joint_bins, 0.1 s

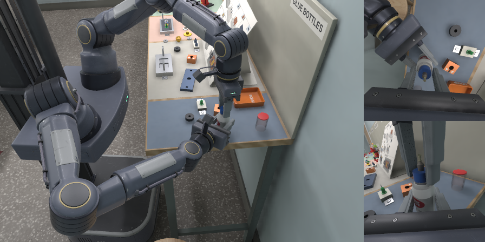R joints -119 -78 -116 103 3 17 73, 553 -100 42, 49 85 -17, 87 -50 0, 40. L joints -25 67 25 49 -39 82 -116, 547 -111 100, 0 0 -100, -27 96 0, 36. Torso joints 485. Base. Camera 486 -771 681, -8 72 -69, 100 8 -3

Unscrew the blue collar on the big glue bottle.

128 128 128 128 128 128 128 75 128 128 128 128 128 128 128 53 128 128 128 128
